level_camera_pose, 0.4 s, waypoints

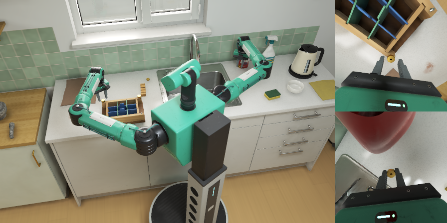R 522 1331 1865, 1 100 0, 90 -1 -43, 24. L -458 1303 1481, 0 100 0, -80 0 -60, 40. Base. Camera 1408, -1 70 72, 100 2 0
R630833716501600500590499457024 L385826620500600500420500440040 B500500500

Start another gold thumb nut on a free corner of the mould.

R622819708501600500590499457000 L373817610500600500420500440040
